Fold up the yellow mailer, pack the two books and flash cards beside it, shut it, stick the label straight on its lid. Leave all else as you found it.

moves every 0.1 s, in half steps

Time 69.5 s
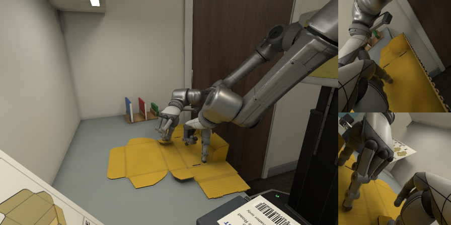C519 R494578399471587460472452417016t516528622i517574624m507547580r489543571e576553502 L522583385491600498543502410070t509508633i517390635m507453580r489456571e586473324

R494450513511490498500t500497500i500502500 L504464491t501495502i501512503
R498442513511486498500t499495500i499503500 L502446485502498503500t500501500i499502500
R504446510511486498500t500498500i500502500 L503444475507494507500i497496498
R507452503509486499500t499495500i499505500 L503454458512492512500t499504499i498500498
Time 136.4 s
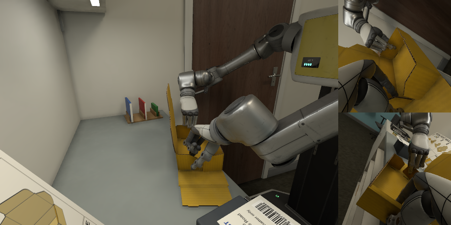C519 R522577413499600491495491400000t517539634i518560633m507549567r489546560e567535517 L516575359457590506512512401009t515468634i517432636m507453580r489456572e603484299

Rt499513495 L504500502t500497500i500505500
Rt499513496 L507504503t500497500i500505500
Rt499514496 L508504502t501497500i501506500
Rt499514496 L507502503t501497500i501506500
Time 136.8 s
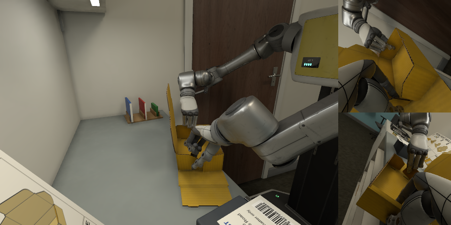C519 R522577413499600491495491400000t517539634i518559633m507549567r489546560e567535517 L517576359457590506512512401003t516465634i517438636m507453580r489456572e604485298

Rt499514495 L504500502t501497501i501506500
Rt499514495 L503500501t500497501i500505500
Rt498514495 Lt500496500
Rt498514495 Lt501494500
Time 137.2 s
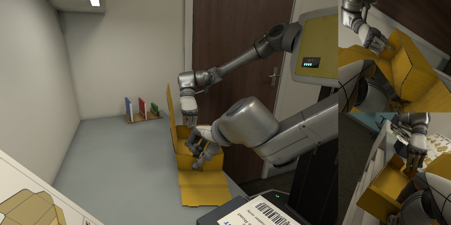C519 R522577413499600491495491400000t517539634i518559633m507549567r489546560e567535517 L517577359457590506512512401000t516462635i518444636m507453580r489456572e604485298

Rt498514495 Lt501491497i501508497m500500499r500500499
Rt498514495 Lt502482493i504519492m500500497r500500497
Rt498513496 Lt503474488i506529486m500500496
Rt498513496 L503500501t503473488i506528486r500500497
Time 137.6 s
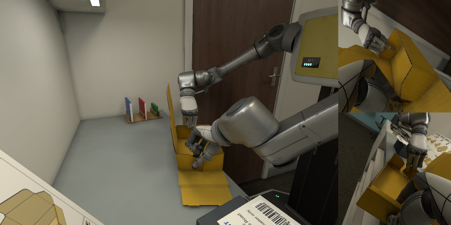C519 R522577413499600491495491400000t517539634i518559633m507549567r489546560e567535517 L517577359457590506512512401000t517459634i518446635m507453577r489456569e604485298

Rt498513496 L504504500t503473488m500500497r500500497
Rt498514495 L504506500t503473488m500500497r500500497
Rt498514495 L504508500t503473488m500500497r500500497
Rt498514495 L504508500t503473488m500500497r500499497
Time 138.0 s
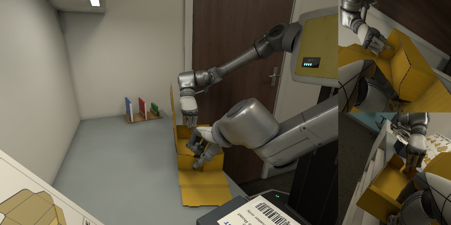C519 R522577413499600491495491400000t517539634i518559633m507549567r489546560e567535517 L518577359457590506511512401000t517459634i518446635m507453573r489456565e604486298

Rt498513496 Lt503473488m500500497r500499497
Rt498513496 Lt503473488m500500497r500499497
Rt498513496 Lt503473488m500500497r500499497
Rt498514495 Lt503473488m500499497
Rt498514495 Lt503473488r500499499
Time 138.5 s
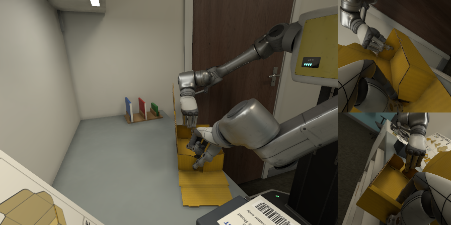C519 R522577413499600491495491400000t517539634i518559633m507549567r489546560e567535517 L518578359457590506511512401000t517459634i518446635m507452568r489455561e604486298

Rt498513495 Lt502473488m500499499
R503506501t499521492i504480491 Lt502473488
R503516501t499524490i504478489 Lt502473488
R502524499t500525490i505477489 Lt502473488
R502532499t499525490 Lt503473488
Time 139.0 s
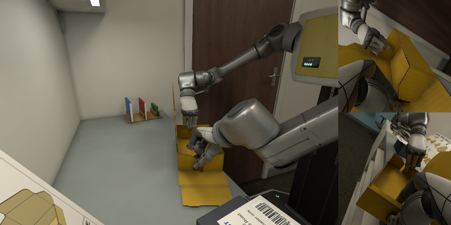C519 R522577413498600491495491401000t517539634i518558633m507549566r489546560e567535517 L518577359457590506511512401000t517459634i518446635m507452568r489454561e604486298

R502536499t503528488i503481491 Lt502473488
Rt503528488 L499504498t502473488
Rt503528488 Lt502473488
R503534501t503528488 Lt502473488
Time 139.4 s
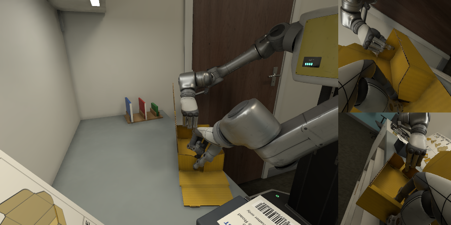C519 R522578413497600492495491400000t517539634i522558633m507550565r489546560e567535517 L518578359457590506511512401000t517459634i518446635m507452568r489454561e604486298

Rt503528488 Lt502473488
R503524501t503527489i499482491 L499502498t502474489
R502506503t503527490i499483492 L499498498t502475489i505526487
R500498507500496496500t503526490 L502496503500496500500t502475489
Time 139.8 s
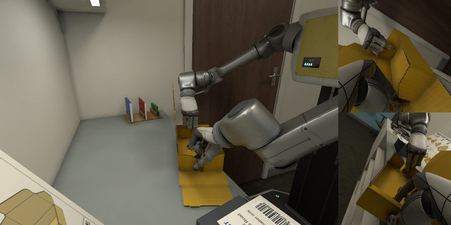C519 R522578413498600492496492400000t517540634i521559634m507550567r489546560e566535517 L518577359457590506512512401000t517459634i518446635m507452568r489454561e604486298

R491498512498488497500t503525490 L510496513500488500500t502475489i505525487
R485500518498484497500t502524490i502481491 L519498516500482500500t502475489
R486500520499482498500t502524490 L523498519500482500500t502475490
R486500520500482500500t501524490 L521498520500482500500t502475490i505524488
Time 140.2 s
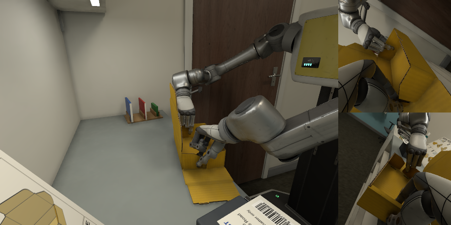C519 R519577416500600492507492401000t517540634i519560634m507549567r489546560e564532517 L521577362457590501524512404000t517459634i518446635m507452568r489454561e607488295

R483500518498482501500t501524490 L519498519500482500500t502475490
R482500516499482498500t501524490 L519498519500482500500t502475489
R483500515499482498500t500523491 L520500521500482500500t502475489
R485500514500482500500t500523491 L520500521500480500500t502475489
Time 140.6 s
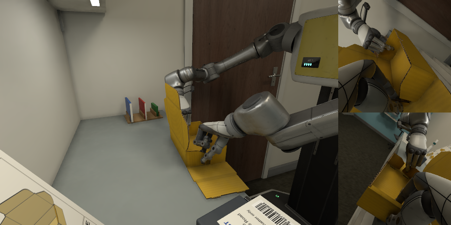C519 R515577420501600492521492403000t517540634i519559634m507549567r489546560e562529516 L525577366458591495537512408000t517459634i518446635m507452568r489454561e610492293

R485500514500482500500t499523491 L520500521500480500500t502475490
R488500512499486498500t499523491 L515500517499486503500t502475490
Rt499523491 L508500509499494503500t502475490
Rt498524490 L504500502500498500500t502475489
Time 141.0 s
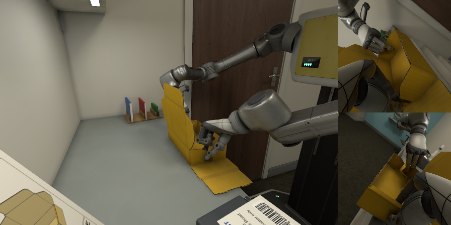C519 R513577421502600492529491405000t517540634i519559634m507549567r489546560e560527514 L527577369458590491544512411000t517459634i518446635m507452568r489454561e611496292

R503500501500500500500t498524490 Lt502475489
Rt497524490 Lt502475489
Rt498517494i502486494 Lt502475490
Rt499505499i500496499 Lt502475490
Rt500499500i500501500 Lt502475490
Lt502475489
Lt502475489
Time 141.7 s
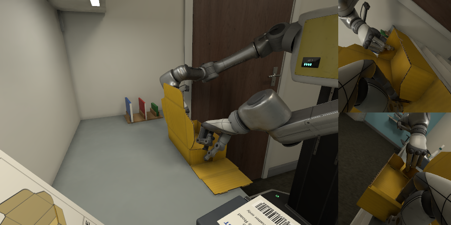C519 R513577421502600492529491405001t516538634i519561634m507549568r489546560e560527514 L527577369458590491544512411000t517459634i518446635m507452568r489454561e611496292

Rt500499500i500501500 Lt502475489
Rt500497500i500503500m500501500 Lt502475490
Rt499492499i499508500m500500502r500499504 Lt502475490
Rt499494500i498509501m500498509r500497507 Lt502475490
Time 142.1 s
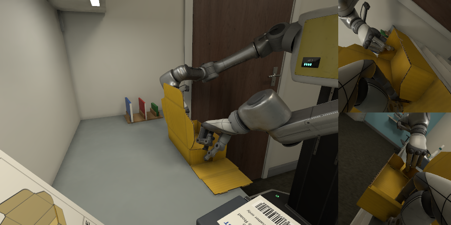C519 R513577421502600492529491405007t516534634i518565634m507550567r489546561e560527514 L527577369458590491544512411000t517459634i518446635m507452568r489454561e611496292

Ri498506501m500498508r500497507 Lt502475489
R502494499t500497500i499504501m500499512r500499506 Lt502475489
R502468499t499497500m500500510r500500504 Lt502475489
R503436498m500501509r500500503 Lt502475490
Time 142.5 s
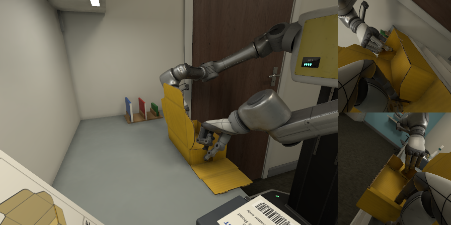C519 R513574422502600491529491405014t515529634i517573635m507547579r489544569e559526514 L527577369458590491544512411000t517459634i518446635m507452568r489454561e611496292

R503420498t500497500i500502500 Lt502475490
R504428495m500500499r500500501 Lt502475490
R509458476504506500500t499495500i499505500 Lt502475489
R515488456507510500500t500498500i500502500 Lt502475489
